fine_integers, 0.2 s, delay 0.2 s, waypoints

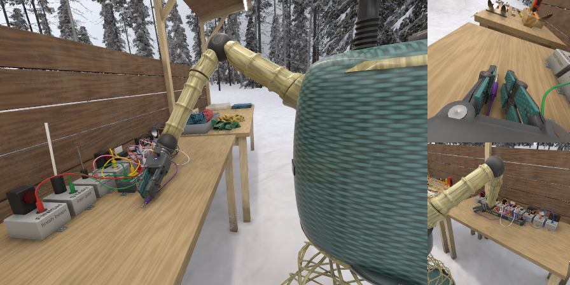R 675 25 42, -5 88 -47, 100 5 -1, 21. Base. Camera 251 591 368, 28 -92 -26, -96 -26 -9
67538,2526,4236,-15125,-15886,-8984,2072,0,0,0

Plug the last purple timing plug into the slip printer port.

67497,2471,3010,-15060,-15953,-9006,2070,-7,0,-4
